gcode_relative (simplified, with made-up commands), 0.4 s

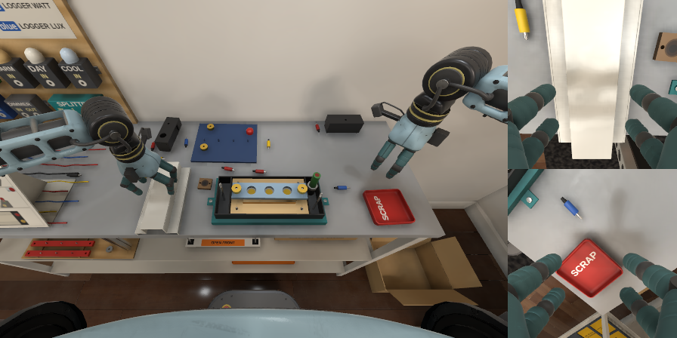R 434 -331 953, -3 -4 -100, 74 -67 0, 54, tips 19 -35 131, 19 35 131, -19 35 131, -19 -35 131. L 405 258 886, 0 0 -100, 1 -100 0, 66, tips 19 41 131, 19 -41 131, -19 -41 131, -19 41 131. Base. Head 0 55. Camera 125 0 1363, 57 0 -82, 0 -100 0

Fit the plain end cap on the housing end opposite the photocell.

T1 G91 G1 X0.0 Y0.0 Z0.0 A0.0 B0.0 C0.0 S54.5
T2 G91 G1 X-0.1 Y0.2 Z-27.1 A0.0 B0.0 C0.0 S66.6
